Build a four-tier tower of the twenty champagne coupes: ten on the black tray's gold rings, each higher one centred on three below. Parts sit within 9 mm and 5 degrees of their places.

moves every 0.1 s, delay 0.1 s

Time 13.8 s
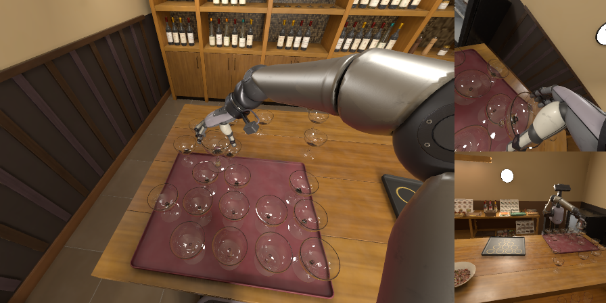C546 R497584339500600500403500523081t508491603i518588604m503589602r489585602e547520271

R568499531500517500500
R569500527500517499500
R570500524500517499500
R571500520501517499500
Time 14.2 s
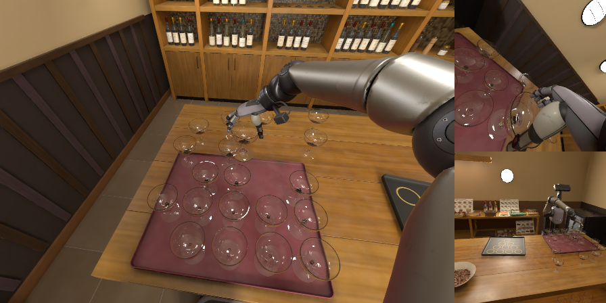C546 R518584350500600499409500541081t508491603i518588604m503589602r489585602e555523273

R572500517501517499500e522507499
R573500513501517500500e522507498
R574499510500518500500
R574499507500518500500
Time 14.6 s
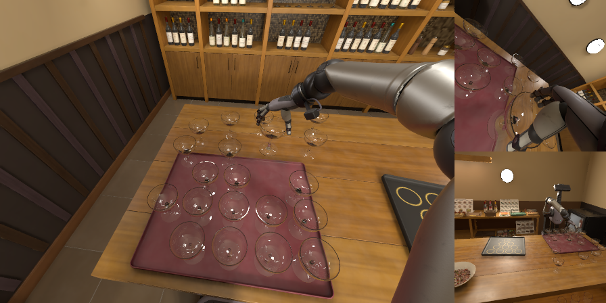C546 R540585356500600500418500557081t508491603i518588604m503589602r489585602e562525273

R574499504500518499500
R574500500500517499500
R574500496500517499500
R574500492500517499500
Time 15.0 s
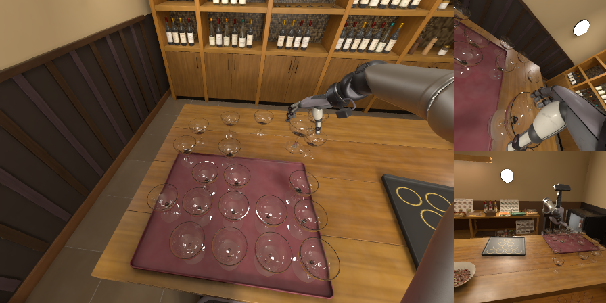C546 R564585358500600500430500572081t508491603i518588604m503589602r489585602e570528272

R573500489500517500500
R572502486500517500500
R571506483500517500500
R570510480500517499500
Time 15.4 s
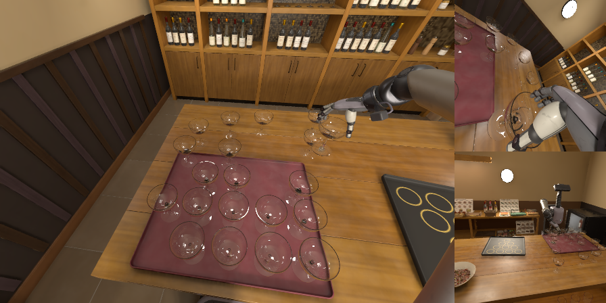C546 R587585356500600500445500583081t508491603i518588604m503589602r489585602e578531269

R569513478500517499500
R568515475500517499500
R567515472500517499500
R566516468500518499500
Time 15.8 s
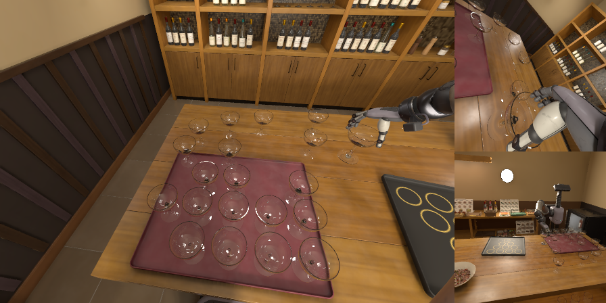C546 R612590348500600500463500593081t508491603i518588604m503589602r489585602e587536264

R564516466500518499500
R563515463500518500500
R561515461500517500500
R559515458500517500500
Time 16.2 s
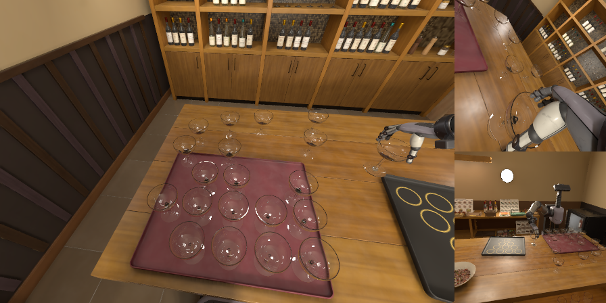C546 R631595340500600500480500598081t508491603i518588604m503589602r489585602e592539260

R558516456500517499500
R556516454500517499500
R554516452500517499500e516515483
R551516451500517500500
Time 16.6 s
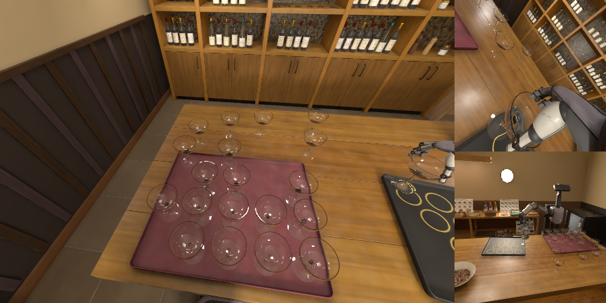C546 R649600326500600500498500600081t508491603i518588604m503589602r489585602e598544254

R547515452500516500500
R538512458500513499500
R528509467500510499500
R515504480
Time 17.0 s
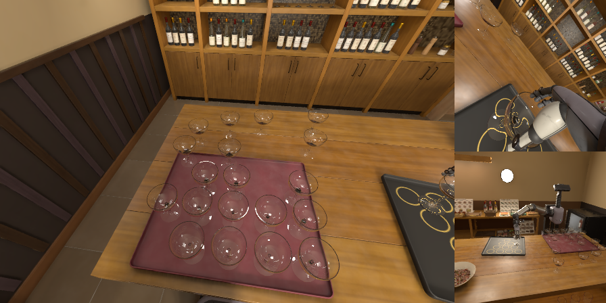C546 R666606310500600500517500599081t508491603i518588604m503589602r489585602e603549248

R507501490
hold
hold
hold
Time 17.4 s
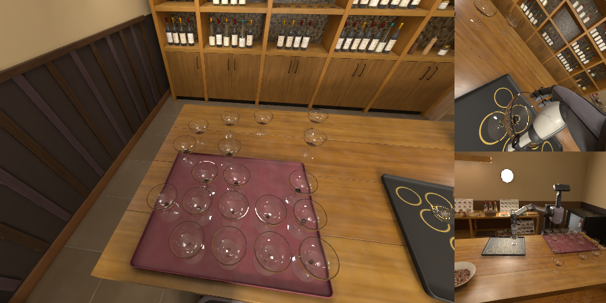C546 R670607307500600500520500598081t508491603i518588604m503589602r489585602e604550247

hold
hold
R497498499
R496497499
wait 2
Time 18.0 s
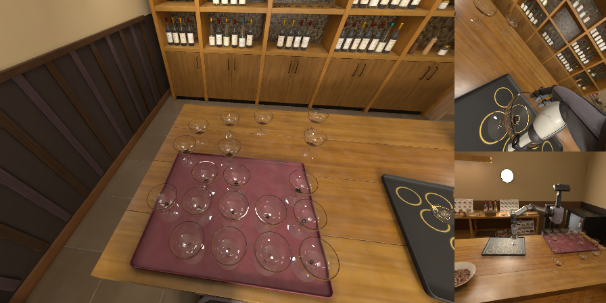C546 R669607307500600500520500598081t508491603i518588604m503589602r489585602e604550247

hold
hold
R498506498500501499500
R497513497501501499500
R497519497
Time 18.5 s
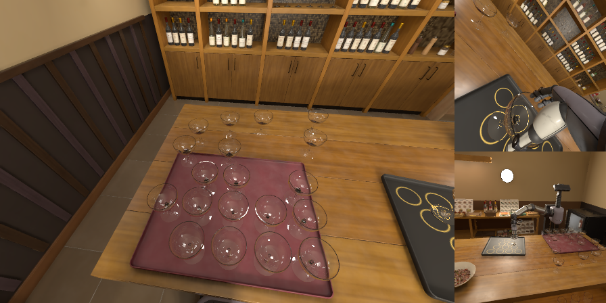C546 R669607306501600500521500598081t508491603i518588604m503589602r489585602e604549246

R498521498501500499500
R498519499
R498515500
R498510500
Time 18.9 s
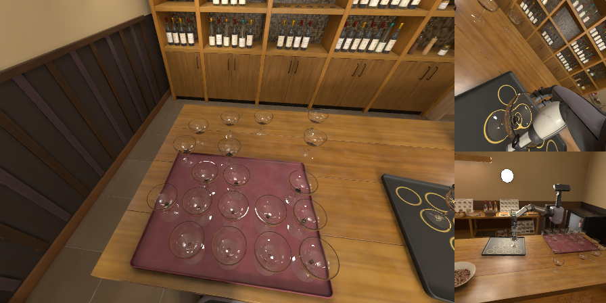C546 R669613306501600501521499598081t508491603i518588604m503589602r489585602e605551245

R498506500
hold
hold
R499500499
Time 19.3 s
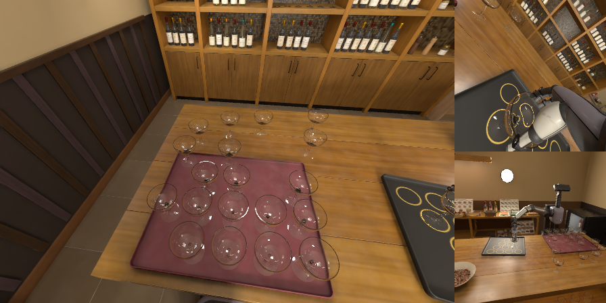C546 R669616306501600501521499598081t508491603i518588604m503589602r489585602e605552245

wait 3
Rt500505501i500498500m500498500r500498500
R499499499t500499500i500499500m500499500r500500501
R499498500t500499500i500502500m500502499r500502500
Rt500498499i500503500m500503498r500503500
R499496501t500498499i500504499m500504497r500504500
R498494502t501494497i500508496m500510494r500510496
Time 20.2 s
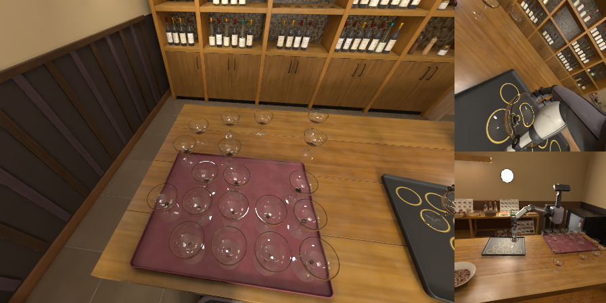C546 R669616306501600501521499598081t508488602i518591603m503592601r489587602e605552245

R497488502t501490495i500508495m500511495r501510495
R495482504t501494497i500506497m500508498
R488478509t503497499i500502499m500502502
R478477516501499501500t503501500i500499500m500497503
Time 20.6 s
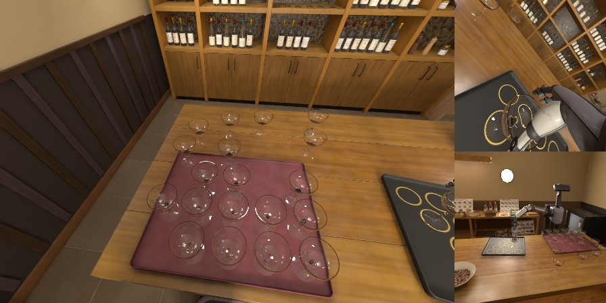C546 R669613307501600501521499598081t509480598i518598599m503602596r489597598e605551245

R465479526501498503500m500495504
R453483534501497506500
R445488540501497507500t501500500
R440493543501497508500
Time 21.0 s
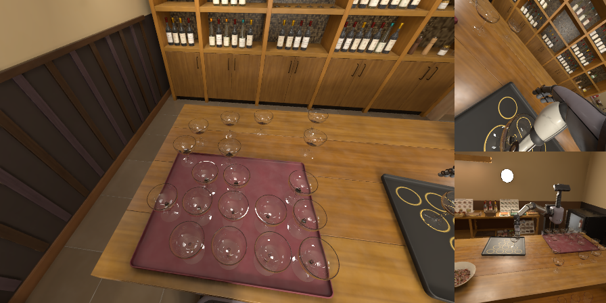C546 R660607314499600502519498598081t512481599i518597599m503598600r489598597e601544247

R437496542501496508500
R436497541501496508500
R435498539501496508500
R434498538501496508500
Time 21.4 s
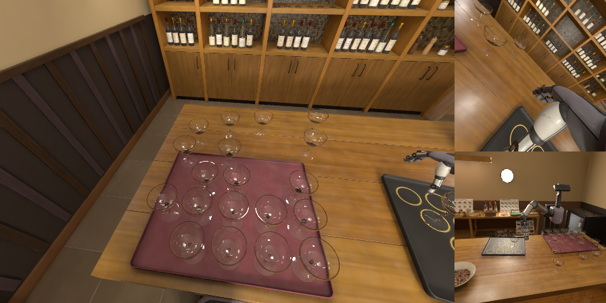C546 R641605327490600502516499599081t513482599i518597599m503598601r489598597e596538251

R433498537501496508500
R432498536501496508500
R432497534501496508500e480490520
R431498532501496508500
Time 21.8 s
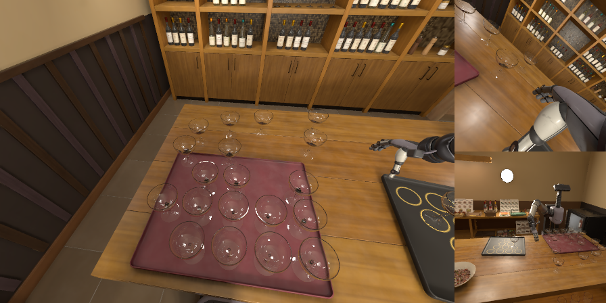C546 R621605339482598503512499599081t513481599i518597599m503598601r489598597e590534257

R431497531501497508500
R430498530501497508500
R429498528501497508500
R429498527501496508500
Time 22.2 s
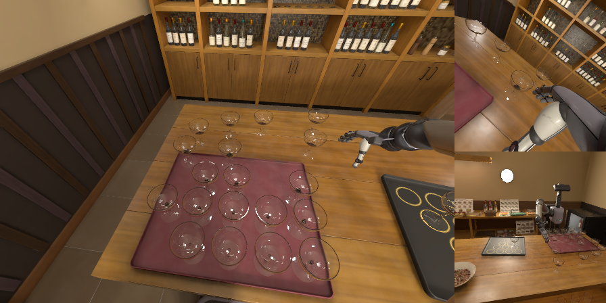C546 R599605349473596503508500600081t513481599i518597599m503598601r489598597e584532263

R428498525501496508500
R428498524500496508500
R427498522500496508500
R426498520500496508500
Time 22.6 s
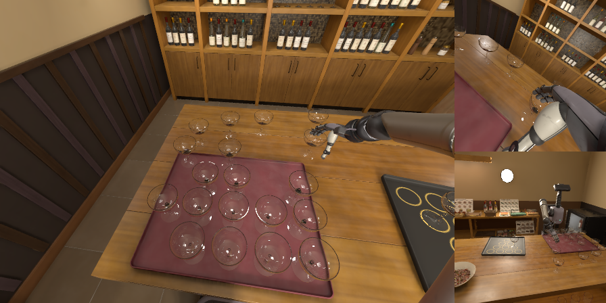C546 R577604358465594502504499600081t513481599i518597599m503598601r489598597e577531269

R426498519500496508500
R426498518500497508500
R426498516500497508500
R425498514500496508500
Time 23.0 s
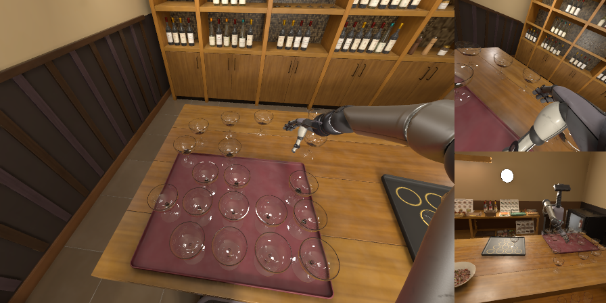C546 R551604365456590500499500600081t513481599i518597599m503598601r489598597e568532276

R425498513500496508500e471505517
R424498511500496508500e469506517
R424498510500497508500e468507516
R423498508500497508500e469509515
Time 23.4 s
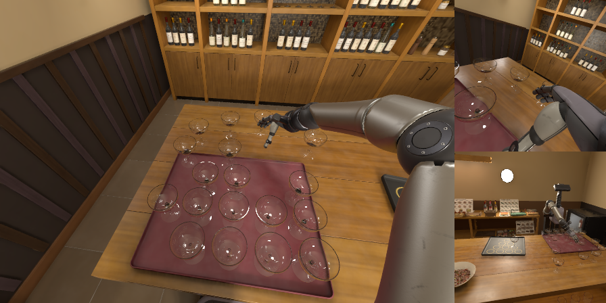C546 R531603369450587498496500600081t513481599i518597599m503598601r489598597e561533280

R424498506500497508500e469510514
R424498504500496508500e468512514
R424498503500496508500
R423499501499496508500
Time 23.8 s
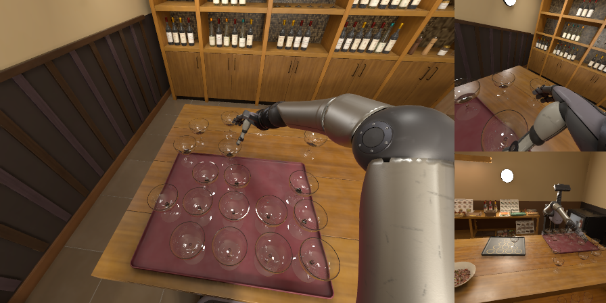C546 R507603371443582495492500600081t513481599i518597599m503598601r489598597e551535285

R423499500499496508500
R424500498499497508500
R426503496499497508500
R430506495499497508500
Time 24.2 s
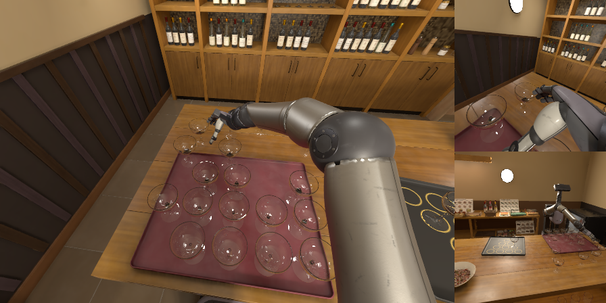C546 R483602372437577492488501599081t513481599i518597599m503598601r489598597e540540289

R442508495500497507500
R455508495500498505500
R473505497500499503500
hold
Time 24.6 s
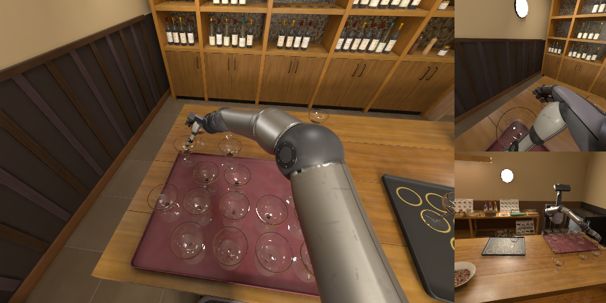C546 R462605370431572489484500599081t513481599i518597599m503598601r489598597e529548291

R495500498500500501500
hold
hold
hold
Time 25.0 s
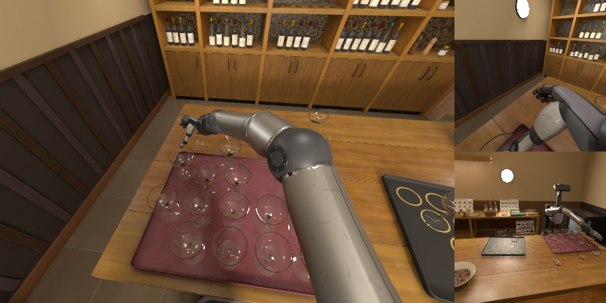C546 R460605370430571489484500599081t513481599i518597599m503598601r489598597e528548291

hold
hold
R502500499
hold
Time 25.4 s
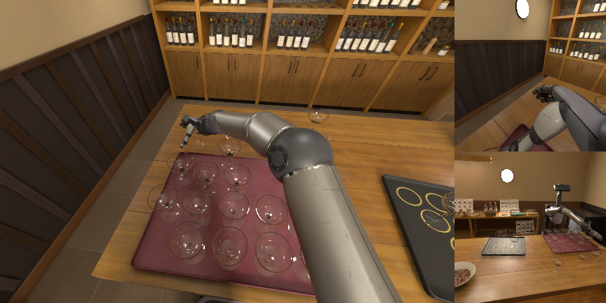C546 R460605370430571489484500599081t513481599i518597599m503598601r489598597e529548291

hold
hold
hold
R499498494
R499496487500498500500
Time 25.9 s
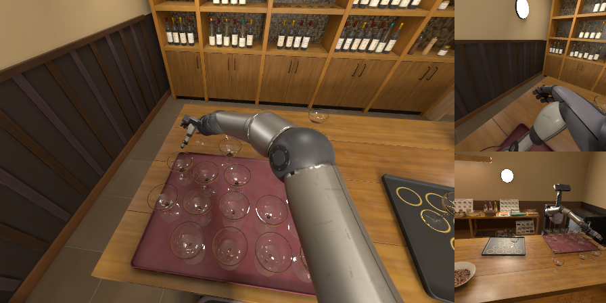C546 R460606370430571489484500599081t513481599i518597599m503598601r489598597e529548291

R498493474500493500500
R497492463500488500500
R497496454500484500500
R497500452500482500500
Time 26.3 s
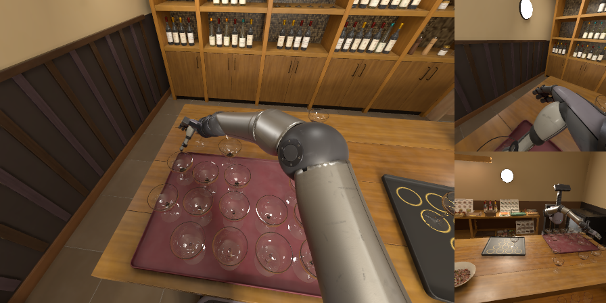C546 R460604364431571485479500598081t513481599i518597599m503598601r489598597e533544290

R498504457500484500500
R498504467500487500500
R499504479500492500500
R499502489
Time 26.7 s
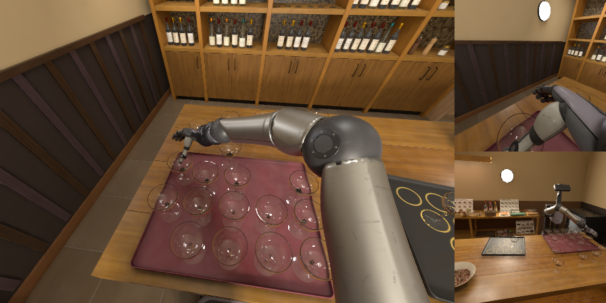C546 R459605350435571474463500593081t513481599i518597599m503598601r489598597e540542289

hold
hold
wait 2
R500503499
R500508499
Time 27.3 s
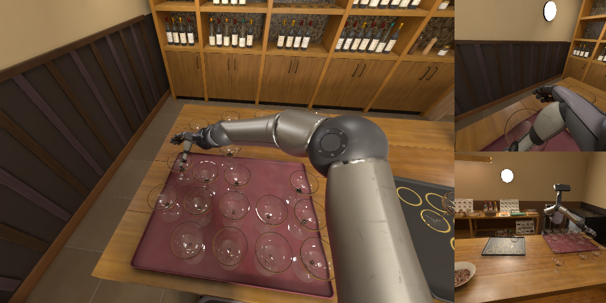C546 R459605347436571471459500591081t513481599i518597599m503598601r489598597e541542289

R500518499
R500526500
R500528500
R500524499
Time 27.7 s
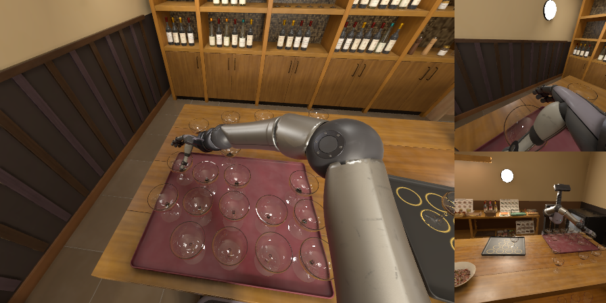C546 R459610347435571471459500591081t513481599i518597599m503598601r489598597e542545291

R500515499
hold
hold
hold
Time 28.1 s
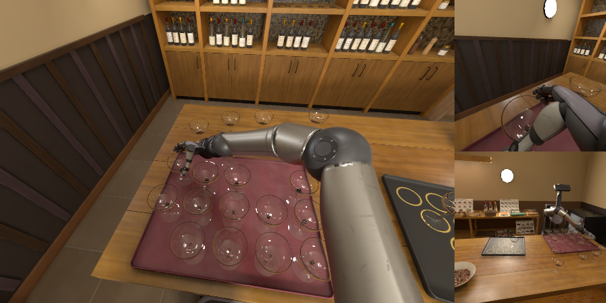C546 R460616347436571471459500591081t513481599i518597599m503598601r489598597e543550293

hold
Rt502501501i500498501m500496501r500495502
Rt502507503i500495502m500495501r499495502
Rt501505503m500495501r499495502
Rt497507503i500495502m500495501r499495502
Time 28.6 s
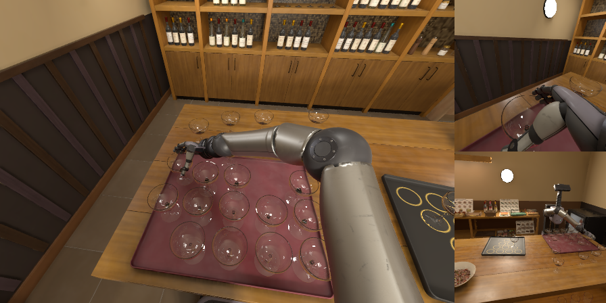C546 R460616347435571471459500591081t514486601i518593601m503593602r489593599e543550293

Rt496510503i500495502m500495501r500495502
Rt496512503i500495502m500495501r500495501
Rt494512503i500495502m500495501r500495501
Rt495511502i500495501m500496501r500495501
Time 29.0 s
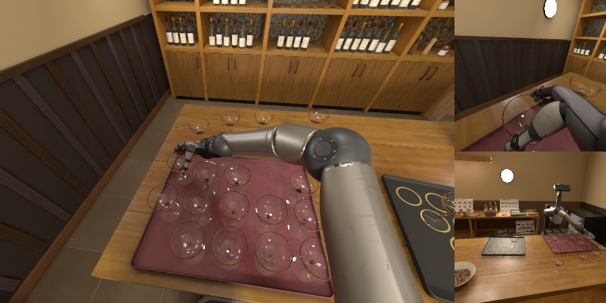C546 R460616347435571471459500591081t511492604i518589603m503588603r489588601e543550293

Rt495511502m500495501r500495501
Rt496514502i500495501r501495501
Rt497513502r501495501
Rt497510502r501495501
Rt499509502
Rt499510502
R499497500e497497499
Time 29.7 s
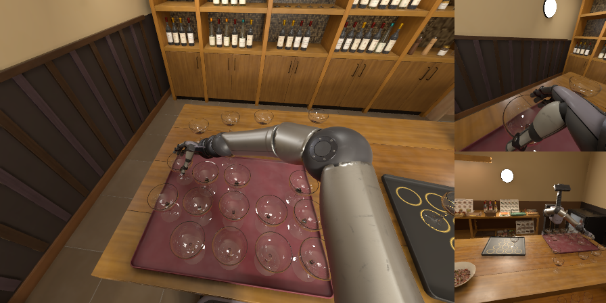C546 R460616347436571471460501592081t509491603i518588603m503587603r489584602e543549293

R499490500
R500476500500501500500
R502459501500504500500
R505444502500508500500
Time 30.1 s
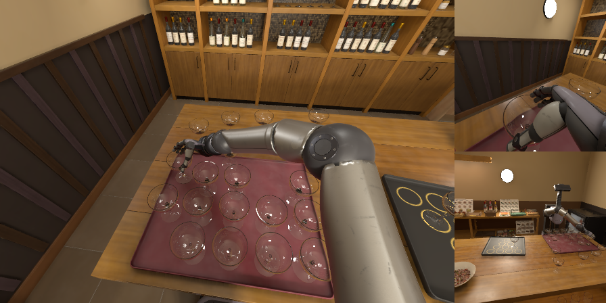C546 R460612347436571471460501592081t508492603i518588603m503587603r489584602e542547292

R507434504501511500500
R510434506501513500500
R512441508500512500500
R518456513500512500500
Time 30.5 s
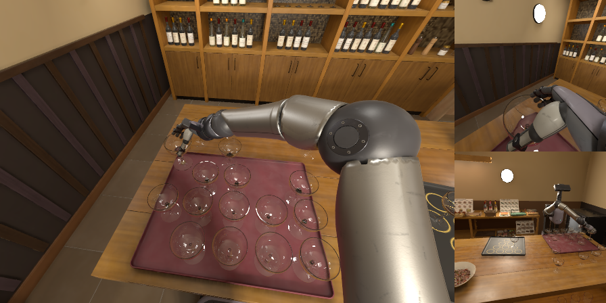C546 R462593350433571479471500596081t508492603i518588603m503587603r489584602e540533284

R527472520500511500500
R539485528500512500500
R550493534500513500500
R558497537500515500500
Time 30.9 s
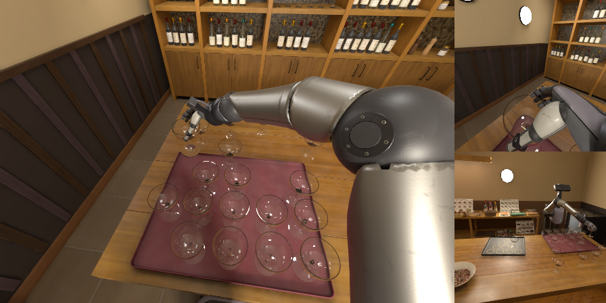C546 R471584356430571488483500599081t508492603i518588603m503587603r489584602e540527279

R563499537500516500500
R566500536501516500500
R568500533501516500500
R569500530500516500500
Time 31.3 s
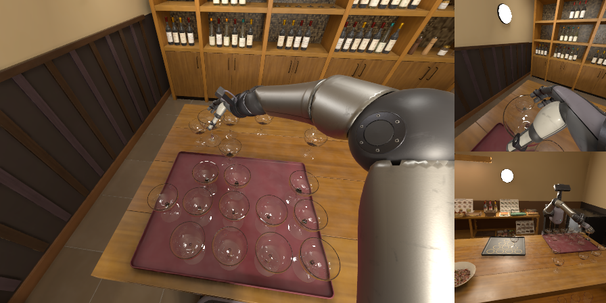C546 R493584370429571501502500600081t508492603i518588603m503587603r489584602e547528280

R570499527500516500500e515503501
R570499524500516499500
R571499521500516499500
R572499519500517499500
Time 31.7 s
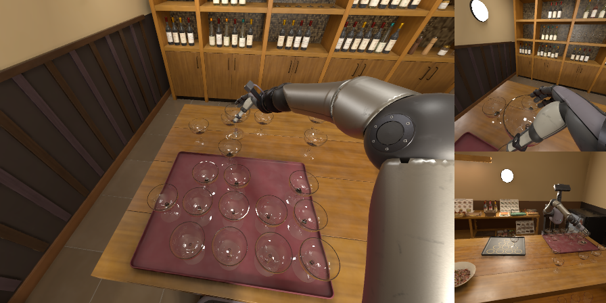C546 R515584379431571513519500598081t508492603i518588603m503587603r489584602e552530280

R574500516500517500500
R574500513500517500500
R574500510501516500500
R574499507501516499500
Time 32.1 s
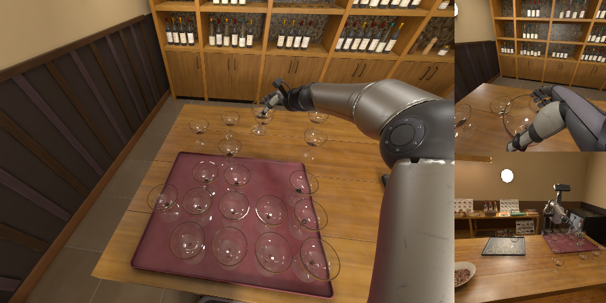C546 R539585384434571525536501593081t508492603i518588603m503587603r489584602e558531280

R575499504500516499500
R575499501500516499500
R574499498500516500500
R574499495500517500500
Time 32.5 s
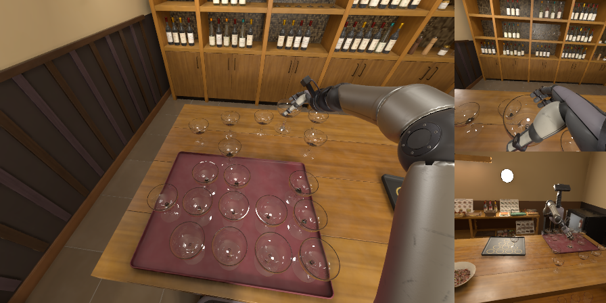C546 R563585386439571536552500586081t508492603i518588603m503587603r489584602e564533279

R574499493500517500500
R574499490500516500500
R574499487500516499500
R573499484500516499500
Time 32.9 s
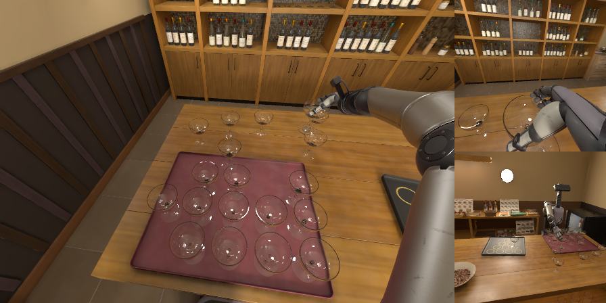C546 R587585384446571546566501575081t508492603i518588603m503587603r489584602e570535278

R572498481500516499500
R571499479500517500500
R571501476500517500500
R570505474500516500500e517509493
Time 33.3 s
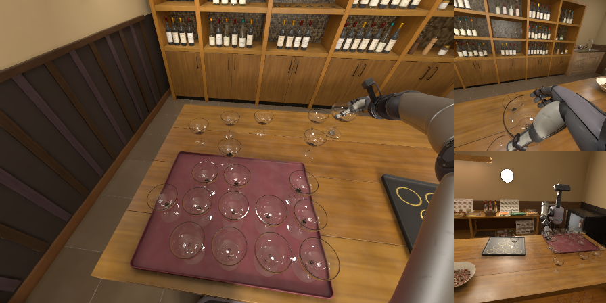C546 R607585379454571554577501564081t508492603i518588603m503587603r489584602e575537276

R569508471500516499500e518510494
R567510469500516499500
R566510467500516499500
R564511464500517500500
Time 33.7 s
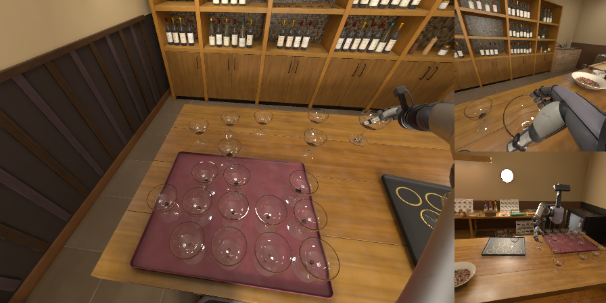C546 R629588371465571561587500550081t508492603i518588603m503587603r489584602e580540274

R563512462501516500500
R562512460500516500500
R561512458500516499500
R559512455500517499500
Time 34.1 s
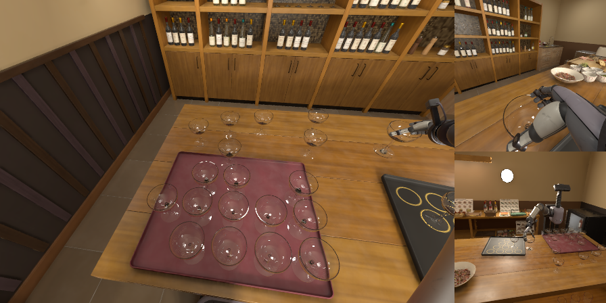C546 R650592360476571566594501534081t508492603i518588603m503587603r489584602e587543271

R557512453500517499500
R555512451500517500500
R554512450500516500500
R552511449500516500500
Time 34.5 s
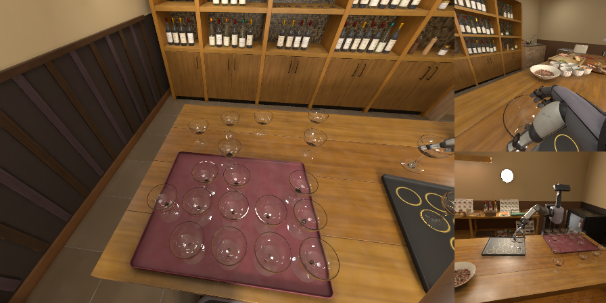C546 R671597344490571570599501514081t508492603i518588603m503587603r489584602e594548266

R549511448500516500500
R542511452500514499500
R533509460500511499500
R522506473500508499500
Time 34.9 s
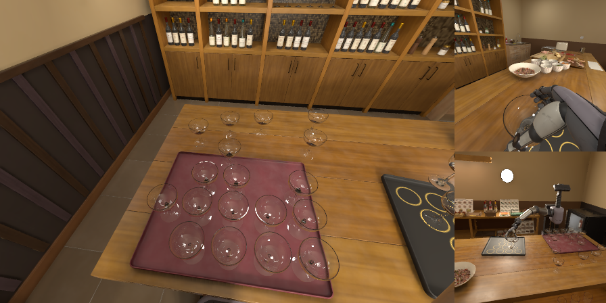C546 R685600330499571571600501500081t508492603i518588603m503587603r489584602e597552263

R511503485
hold
hold
hold
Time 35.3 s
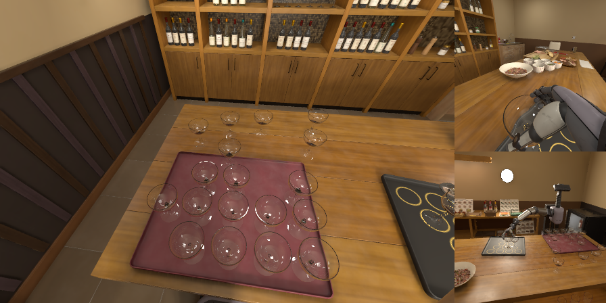C546 R689602325504571571600500495081t508492603i518588603m503587603r489584602e599554261

hold
hold
hold
R497498499
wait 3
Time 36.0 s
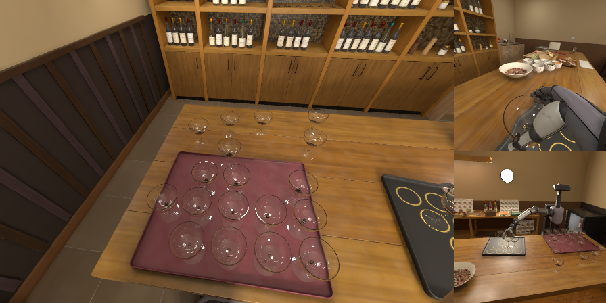C546 R689602325504571571600500495081t508492603i518588603m503587603r489584602e599554261

R498498499
hold
R498499499
R498506499499500501500
R498513498
R497520497
